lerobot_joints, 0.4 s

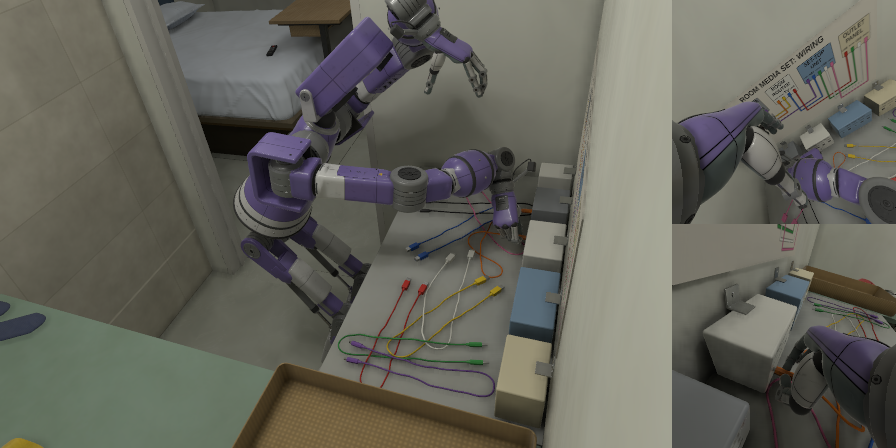R joints 115 -3 -95 52 52 -103 151, 652 -30 40, 35 0 -94, 1 -100 0, 0, tips 16 37 105, 18 57 108, 7 45 63, -10 43 56. L joints 158 2 -62 66 77 -115 61, 480 -55 482, 0 0 -100, -100 0 0, 96, tips 15 12 123, 21 -106 124, 4 -106 125, -13 -107 122. Torso joints 354. Base. Camera 724 -1151 1015, -38 69 -62, 91 38 -15
{"right_j1.pos": 114.9, "right_j2.pos": -3.2, "right_j3.pos": -95.1, "right_j4.pos": 52.3, "right_j5.pos": 51.6, "right_j6.pos": -103.5, "right_j7.pos": 150.7, "right_grip.pos": 0, "right_thumb_x.pos": 16.4, "right_thumb_y.pos": 36.5, "right_thumb_z.pos": 104.9, "right_index_x.pos": 18.5, "right_index_y.pos": 56.7, "right_index_z.pos": 107.9, "right_middle_x.pos": 6.7, "right_middle_y.pos": 44.8, "right_middle_z.pos": 62.9, "right_ring_x.pos": -10.0, "right_ring_y.pos": 43.0, "right_ring_z.pos": 55.9, "left_j1.pos": 157.8, "left_j2.pos": 1.7, "left_j3.pos": -61.9, "left_j4.pos": 65.6, "left_j5.pos": 76.8, "left_j6.pos": -115.0, "left_j7.pos": 60.6, "left_grip.pos": 100, "left_thumb_x.pos": 15.0, "left_thumb_y.pos": 12.0, "left_thumb_z.pos": 123.1, "left_index_x.pos": 21.1, "left_index_y.pos": -105.7, "left_index_z.pos": 124.2, "left_middle_x.pos": 4.0, "left_middle_y.pos": -106.2, "left_middle_z.pos": 125.3, "left_ring_x.pos": -12.5, "left_ring_y.pos": -106.9, "left_ring_z.pos": 121.5, "t1.pos": 353.7, "forward.pos": 0.0, "left.pos": 0.0, "turn_left.pos": 0.0}

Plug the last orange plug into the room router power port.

{"right_j1.pos": 114.8, "right_j2.pos": -5.8, "right_j3.pos": -95.2, "right_j4.pos": 46.4, "right_j5.pos": 51.1, "right_j6.pos": -101.2, "right_j7.pos": 147.9, "right_grip.pos": 0, "right_thumb_x.pos": 20.4, "right_thumb_y.pos": 51.4, "right_thumb_z.pos": 96.6, "right_index_x.pos": 22.5, "right_index_y.pos": 39.7, "right_index_z.pos": 96.7, "right_middle_x.pos": 6.7, "right_middle_y.pos": 44.9, "right_middle_z.pos": 62.8, "right_ring_x.pos": -10.0, "right_ring_y.pos": 43.0, "right_ring_z.pos": 55.6, "left_j1.pos": 157.6, "left_j2.pos": 1.8, "left_j3.pos": -62.0, "left_j4.pos": 65.3, "left_j5.pos": 76.7, "left_j6.pos": -114.8, "left_j7.pos": 60.3, "left_grip.pos": 100, "left_thumb_x.pos": 15.0, "left_thumb_y.pos": 12.0, "left_thumb_z.pos": 123.1, "left_index_x.pos": 21.1, "left_index_y.pos": -105.7, "left_index_z.pos": 124.2, "left_middle_x.pos": 4.0, "left_middle_y.pos": -106.2, "left_middle_z.pos": 125.3, "left_ring_x.pos": -12.5, "left_ring_y.pos": -106.9, "left_ring_z.pos": 121.5, "t1.pos": 353.7, "forward.pos": 0.1, "left.pos": 0.0, "turn_left.pos": 0.0}
